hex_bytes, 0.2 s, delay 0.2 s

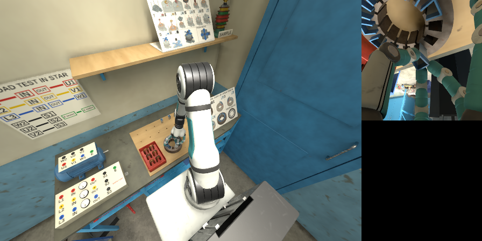R -26 784 478, -10 97 -24, 62 -13 -77, 16, tips 0 -17 146, 89 -29 145, 9 13 146, -9 12 146, -89 -29 145. Base. Camera 886, 0 75 66, 100 0 0

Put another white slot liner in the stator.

7C68258658D19317FCFED800800800800800800800800800800800800800800800800800800
